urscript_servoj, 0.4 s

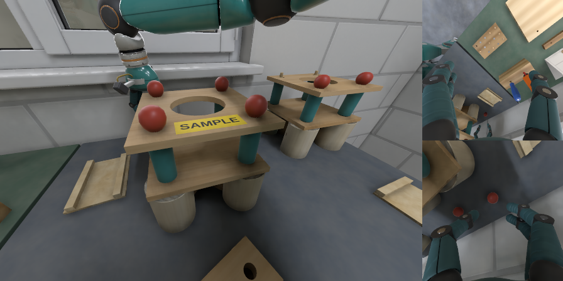R joints 79 42 -65 67 72 -87 10, 590 -211 118, 7 -12 -99, 85 52 -1, 48, tips 0 -33 145, 12 32 147, -12 32 146. L joints 110 88 -95 109 -72 82 61, 429 332 293, 0 0 -100, 94 34 0, 126, tips 0 75 146, 12 -74 147, -12 -74 147. Torso joints 475. Base. Head -43 34. Camera 173 -60 305, 60 -56 -57, -68 -73 0
servoj([1.3856, 0.7246, -1.1411, 1.1748, 1.2494, -1.5238, 0.1757]) # right
rq_move(158) # right
set_thumb([0.000, -0.033, 0.145]) # right
set_index([0.012, 0.032, 0.147]) # right
set_middle([-0.012, 0.032, 0.146]) # right
servoj([1.9225, 1.5335, -1.6527, 1.8941, -1.2627, 1.4390, 1.0579]) # left
rq_move(0) # left
set_thumb([0.000, 0.075, 0.146]) # left
set_index([0.012, -0.074, 0.147]) # left
set_middle([-0.012, -0.074, 0.147]) # left
set_torso([0.475])
set_base([0.000, 0.000, 0.0000])
set_head([-0.7514, 0.6008])

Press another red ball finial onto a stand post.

servoj([1.3142, 0.6766, -1.1489, 1.0609, 1.2124, -1.4221, 0.1351]) # right
rq_move(159) # right
set_middle([-0.012, 0.033, 0.146]) # right
set_head([-0.7493, 0.6008])
